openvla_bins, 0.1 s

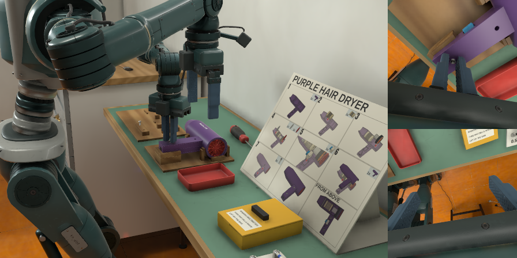R 17 -51 982, 0 94 34, 34 32 -88, 110. L -67 23 1332, -1 94 34, 86 18 -48, 13. Base. Camera 543, 0 -94 -34

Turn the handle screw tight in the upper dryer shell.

128 128 128 128 128 128 255 128 128 128 128 117 124 0 128 128 128
